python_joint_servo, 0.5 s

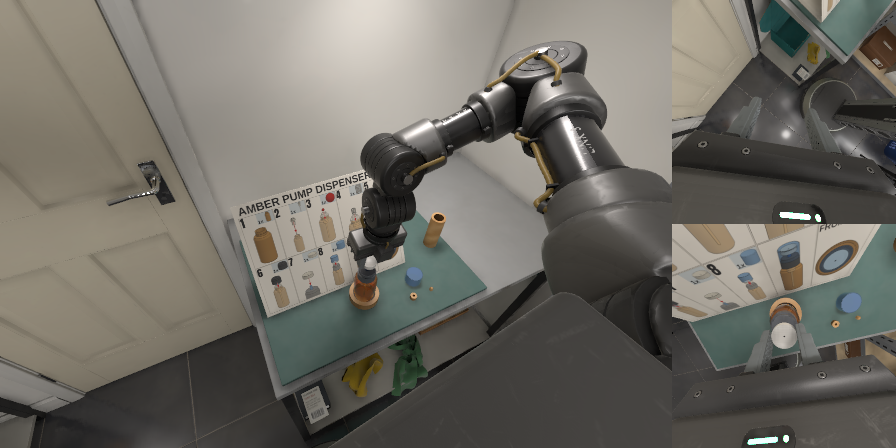R joints 99 44 -119 128 -67 -18 -3, 435 -298 183, 17 -2 -99, -12 -99 0, 33. L joints 122 67 -123 124 -53 13 -98, 456 326 315, 19 -42 -89, -92 -40 0, 62. Torso joints 839. Base. Head -29 47. Camera 120 -38 735, 60 -33 -73, -48 -88 0
right.servo_j([1.733, 0.771, -2.082, 2.236, -1.178, -0.314, -0.049])
right.gripper.move(0.033)
left.servo_j([2.133, 1.178, -2.152, 2.156, -0.928, 0.230, -1.712])
left.gripper.move(0.062)
torso.move(0.839)
base.move(0.000, 0.000, 0.000)
head.move(-0.499, 0.820)

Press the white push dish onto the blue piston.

right.servo_j([1.691, 0.764, -2.085, 2.199, -1.156, -0.342, -0.081])
right.gripper.move(0.023)
